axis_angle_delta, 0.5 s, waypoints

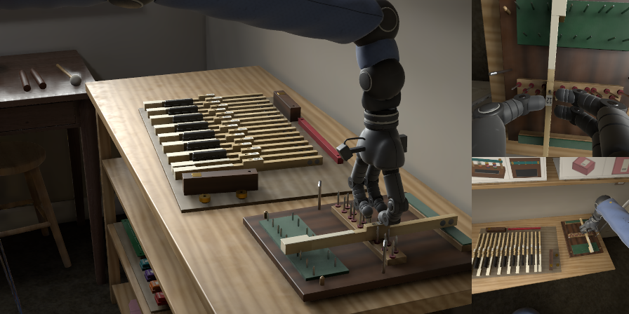R 844 -746 73, 2 -5 -100, 1 100 -5, 14, tips 0 -20 159, 15 17 160, -15 17 160. Base. Camera 173 -1884 714, 30 88 -37, 94 -33 -1

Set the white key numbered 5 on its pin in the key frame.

position: -3.2 17.0 2.1; rotation: 0.47 0.25 -0.85 2.4; gripper: 1.4; thumb: 0.0 0.1 0.0; index: 0.0 0.0 0.0; middle: 0.0 0.0 0.0
base: 0.0 0.0 0.0
